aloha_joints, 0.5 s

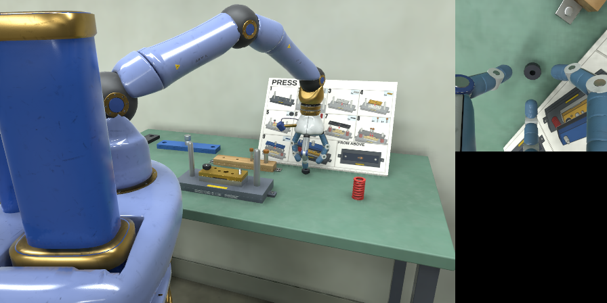R joints 56 62 8 64 -9 57 -27, 426 -468 45, -2 1 -100, 94 -35 -2, 55, tips 0 -35 147, 31 18 147, -30 18 146. Torso joints 582. Base. Camera -652 -259 469, 94 3 -34, 3 -100 -3
[0.977, 1.076, 0.143, 1.109, -0.163, 0.988, -0.463, 0.38, 0.000, -0.035, 0.147, 0.031, 0.018, 0.147, -0.030, 0.018, 0.146, 0.582, 0.000, 0.000, 0.000]

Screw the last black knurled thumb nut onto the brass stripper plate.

[0.974, 1.079, 0.140, 1.125, -0.164, 0.960, -0.457, 0.33, 0.000, -0.030, 0.147, 0.027, 0.015, 0.147, -0.026, 0.016, 0.146, 0.582, 0.000, 0.000, 0.000]
